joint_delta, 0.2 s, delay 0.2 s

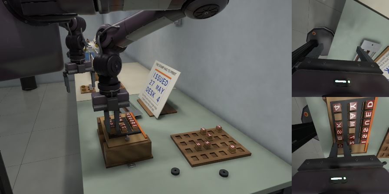R joints 93 34 -121 138 -68 -20 123, 248 -124 861, 0 0 -100, 92 -40 0, 17. L joints 94 69 -112 131 -75 -11 53, 330 256 891, 0 0 -100, 99 -13 0, 110. Torso joints 748. Base. Camera -87 -661 1203, 63 69 -36, 74 -67 -1

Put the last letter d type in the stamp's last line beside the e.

R490496495489506491491483 B500500500
